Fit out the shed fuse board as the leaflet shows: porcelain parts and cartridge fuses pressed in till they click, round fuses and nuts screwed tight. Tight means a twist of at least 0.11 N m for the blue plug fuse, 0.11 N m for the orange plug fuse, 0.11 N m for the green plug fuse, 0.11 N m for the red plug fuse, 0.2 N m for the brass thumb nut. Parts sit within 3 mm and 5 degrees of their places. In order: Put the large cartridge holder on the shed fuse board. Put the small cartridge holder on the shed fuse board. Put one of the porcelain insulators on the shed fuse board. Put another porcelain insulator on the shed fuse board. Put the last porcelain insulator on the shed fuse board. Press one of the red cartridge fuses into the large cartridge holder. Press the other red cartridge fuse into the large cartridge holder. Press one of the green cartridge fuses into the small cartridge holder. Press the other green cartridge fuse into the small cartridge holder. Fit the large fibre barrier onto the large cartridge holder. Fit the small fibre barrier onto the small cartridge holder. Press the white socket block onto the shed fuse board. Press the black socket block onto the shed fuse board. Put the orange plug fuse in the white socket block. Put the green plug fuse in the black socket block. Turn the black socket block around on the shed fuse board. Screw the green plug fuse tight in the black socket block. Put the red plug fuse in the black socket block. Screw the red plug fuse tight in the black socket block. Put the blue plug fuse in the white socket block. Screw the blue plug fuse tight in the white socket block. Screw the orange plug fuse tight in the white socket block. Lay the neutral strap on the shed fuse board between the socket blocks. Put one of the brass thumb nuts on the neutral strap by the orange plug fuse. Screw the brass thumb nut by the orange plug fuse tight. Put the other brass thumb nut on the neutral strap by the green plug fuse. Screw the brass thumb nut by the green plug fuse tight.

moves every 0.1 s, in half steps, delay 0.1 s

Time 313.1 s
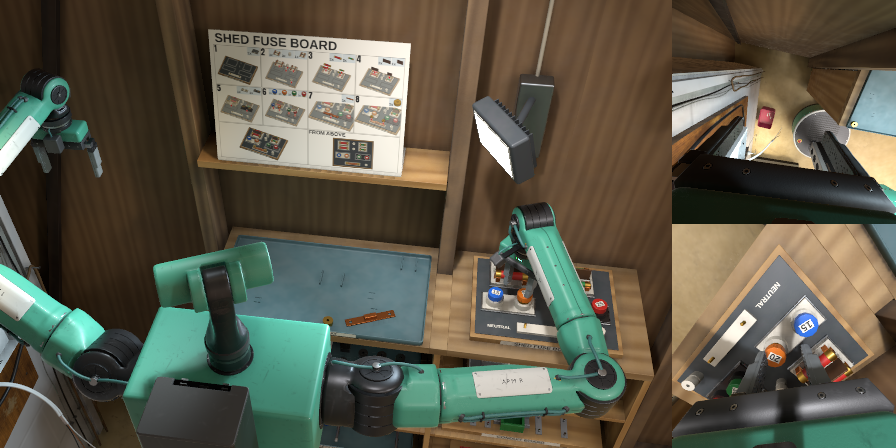C544 R601827533500600501430499571047e614791442 L350764566501600500599499486110e309745491

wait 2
R516498498500492500500
R528500497500484500500
R528512497500482500500
R517526497500484500500
R507530499500488500500
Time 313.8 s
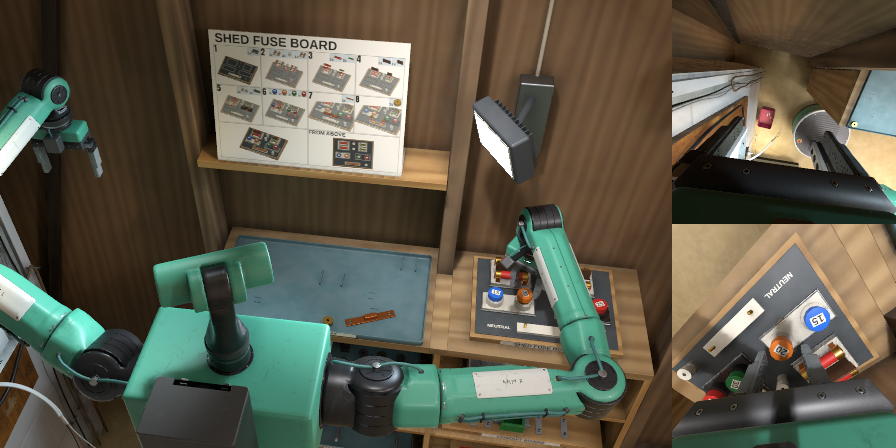C544 R606828533499600501423499563047e614791441 L350764566501600500599499486110e309745491

R501524499
R499510499
hold
hold
R499498499500500500460
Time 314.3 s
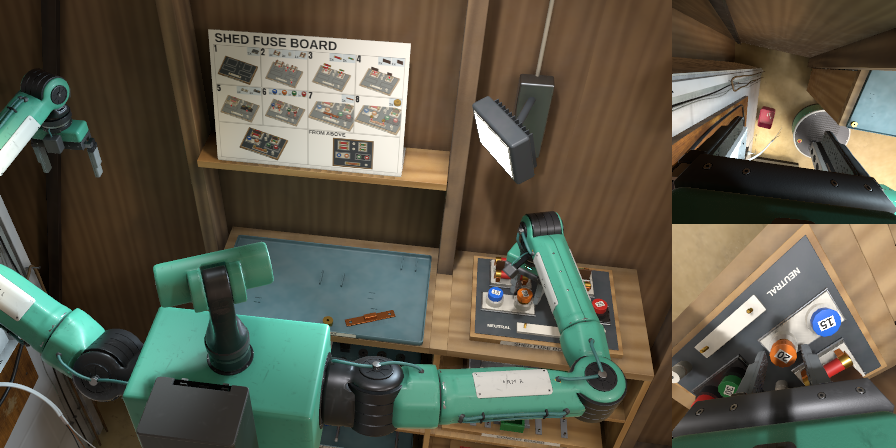C544 R606833533499600501420499561047e614792440 L350764566501600500599499486110e309745491

R499498499500500500460
R499498499500500500460
R499498499500500500490
R499498499500500500490
R499498499500500500490
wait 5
R500498497500548500500
R501498496500594500500
